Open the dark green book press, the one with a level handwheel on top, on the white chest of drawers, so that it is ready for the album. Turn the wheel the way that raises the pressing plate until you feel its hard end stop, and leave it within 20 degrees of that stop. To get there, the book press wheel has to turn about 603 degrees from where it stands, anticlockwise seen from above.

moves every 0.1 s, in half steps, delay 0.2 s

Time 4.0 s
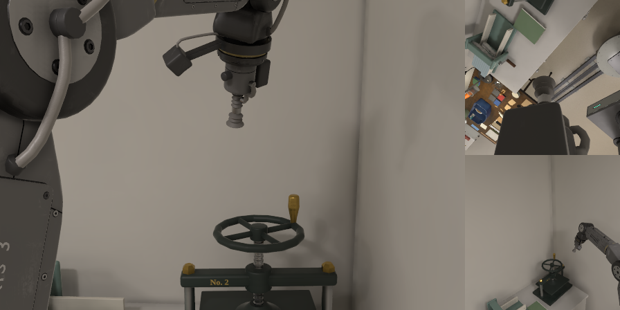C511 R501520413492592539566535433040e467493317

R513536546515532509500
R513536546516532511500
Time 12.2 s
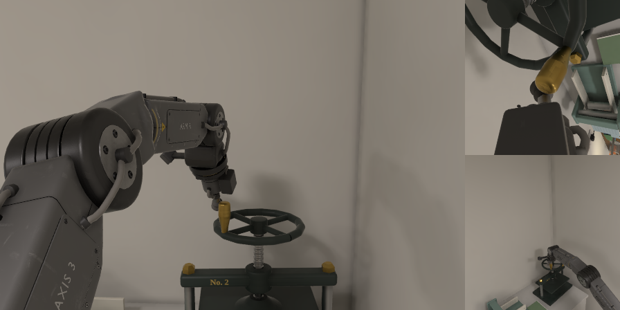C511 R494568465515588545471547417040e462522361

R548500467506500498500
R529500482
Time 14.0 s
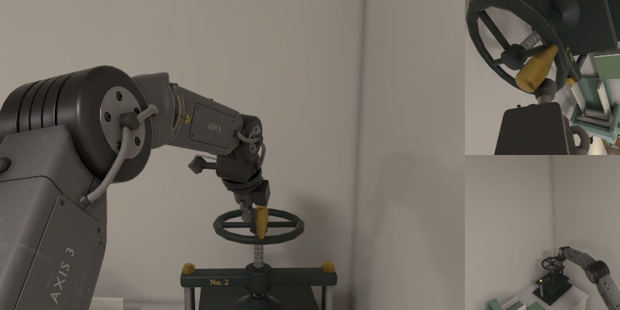C511 R508568455516585550472553420040e467512351

R502500499500502500500
hold
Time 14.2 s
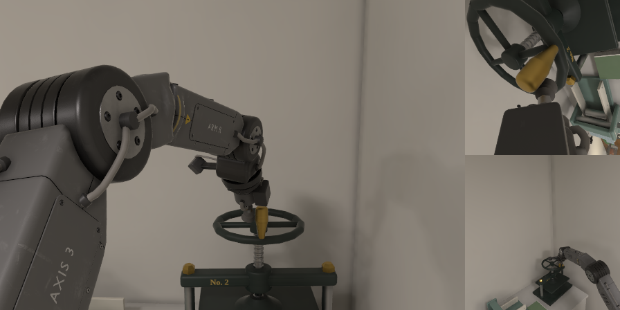C511 R508569455516585551473553420040e467512351

hold
hold
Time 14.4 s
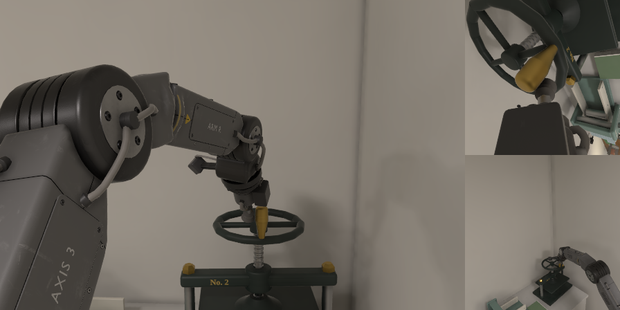C511 R508569455516585551472553420040e467512351

hold
R487492499
R473480496
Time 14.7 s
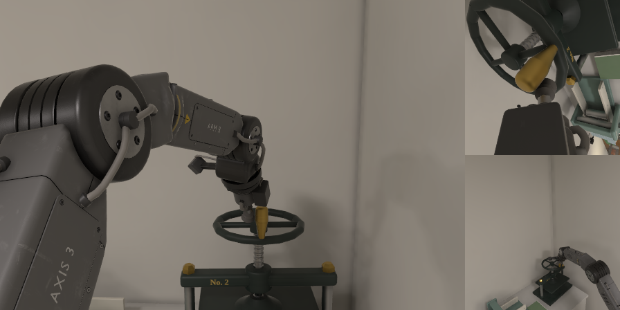C511 R508569455516585551472553420040e467512351

R469462484498500501500
R477446467
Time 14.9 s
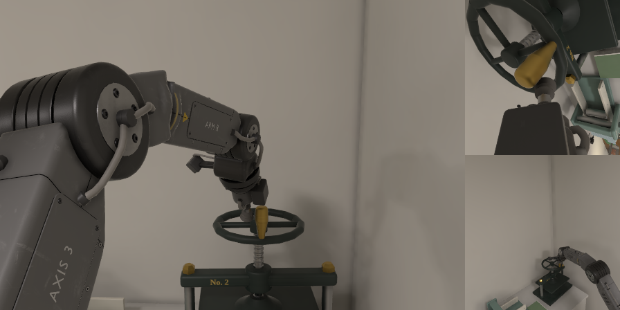C511 R508568455516585551472553420040e466511350

R482430450
R482424438
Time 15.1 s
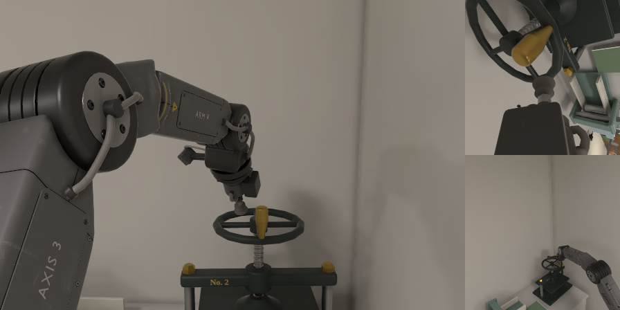C511 R503563453516585550472553420040e464509348

R480426432
R481434434
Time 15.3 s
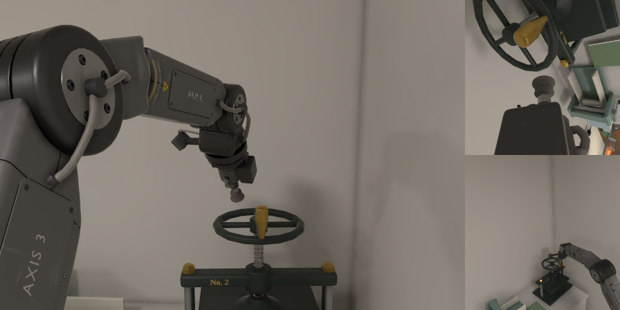C511 R501554446516585550472553420040e462504342

R487458458
hold
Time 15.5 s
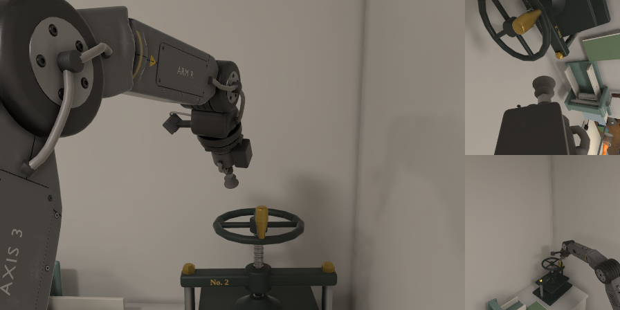C511 R499546439516585551472553420040e461499334

hold
hold
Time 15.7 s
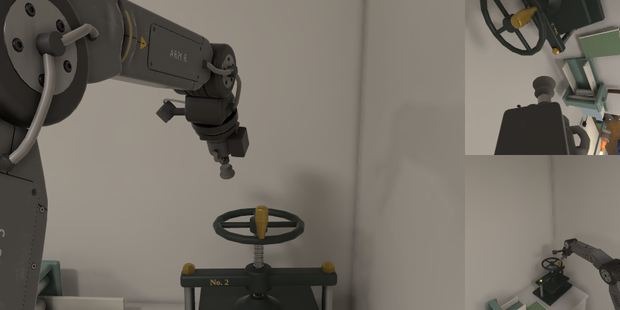C511 R498543435516585550472553420040e460496329

hold
hold
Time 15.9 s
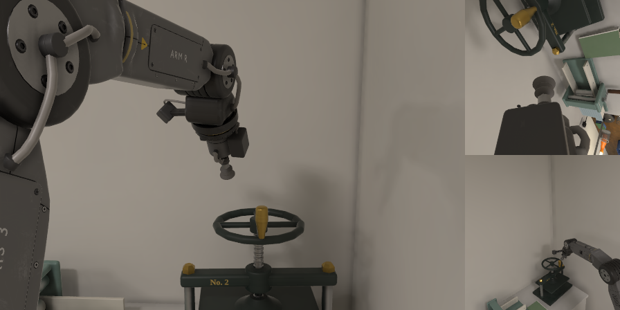C511 R498543435516585550472552420040e460496329

hold
hold
